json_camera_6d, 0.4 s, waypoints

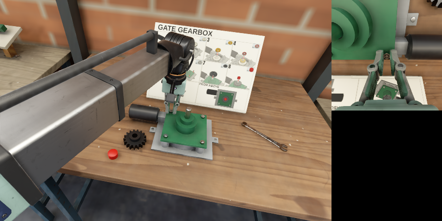R 20 -6 669, -7 73 67, -99 -13 4, 12. Base. Camera 512, 6 -73 -68
{"arm": {"position": [0.020, -0.006, 0.669], "rotation": [-0.115, 0.666, -0.737, -0.991, -0.128, 0.039], "gripper": 0.012}, "base": [0.000, 0.000, 0.000]}

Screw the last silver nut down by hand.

{"arm": {"position": [0.019, -0.007, 0.669], "rotation": [-0.163, 0.659, -0.734, -0.984, -0.160, 0.075], "gripper": 0.027}, "base": [0.000, 0.000, 0.000]}
